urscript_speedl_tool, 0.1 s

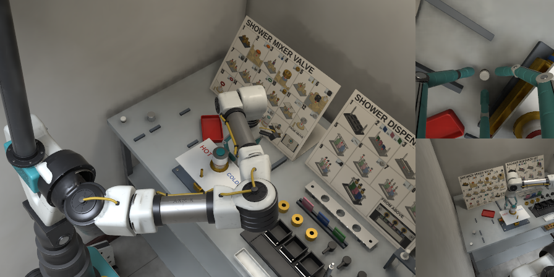R 171 1377 987, 0 100 0, -77 0 -64, 40, tips 0 -26 199, 23 13 200, -23 13 199. Camera 1417, 3 79 62, 100 -4 0

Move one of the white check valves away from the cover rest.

speedl(in_tool([0.000, 0.000, 0.000, 0.00, 0.00, 0.00]), a=5)
rq_move(197)
set_thumb([0.000, 0.000, 0.000])
set_index([0.000, 0.000, 0.000])
set_middle([0.000, 0.000, 0.000])
